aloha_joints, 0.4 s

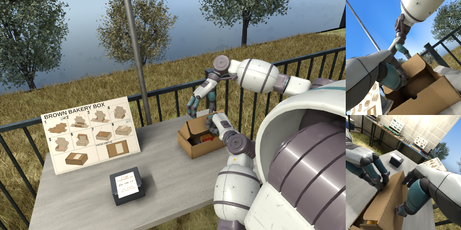R joints 82 25 -53 75 95 -80 -54, 779 -14 180, -6 13 -99, -4 99 13, 80, tips 21 8 153, 30 108 155, 6 108 154. L joints 29 12 -37 120 -44 -50 45, 688 -12 146, 77 2 -64, -64 9 -76, 0, tips 21 -50 152, 30 -64 154, 6 -63 154. Torso joints 490. Base. Camera -52 454 722, 82 -30 -49, -40 -91 -10
[0.508, 0.215, -0.649, 2.086, -0.761, -0.881, 0.793, 0.00, 0.021, -0.050, 0.152, 0.030, -0.064, 0.154, 0.006, -0.063, 0.154, 1.438, 0.443, -0.918, 1.307, 1.666, -1.392, -0.937, 0.67, 0.021, 0.008, 0.153, 0.030, 0.108, 0.155, 0.006, 0.108, 0.154, 0.490, 0.000, 0.000, 0.000]

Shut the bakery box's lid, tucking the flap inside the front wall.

[0.508, 0.214, -0.644, 2.048, -0.769, -0.839, 0.816, 0.00, 0.021, -0.053, 0.152, 0.030, -0.063, 0.154, 0.006, -0.063, 0.154, 1.426, 0.449, -0.925, 1.323, 1.649, -1.380, -0.930, 0.67, 0.021, 0.007, 0.153, 0.030, 0.108, 0.155, 0.006, 0.108, 0.154, 0.489, 0.000, 0.000, 0.000]
